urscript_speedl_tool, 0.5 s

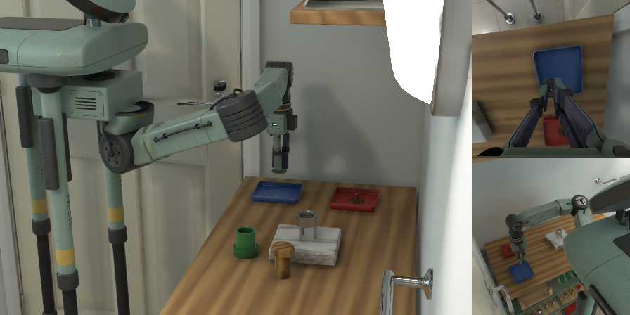R 109 672 1966, 1 100 0, 35 0 94, 9. Base. Camera 776, 0 32 95, 100 1 0

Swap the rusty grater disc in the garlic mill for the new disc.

speedl(in_tool([-0.101, -0.188, -0.057, 0.00, 0.00, 0.00]), a=5)
rq_move(255)
set_base([0.000, 0.000, 0.000])
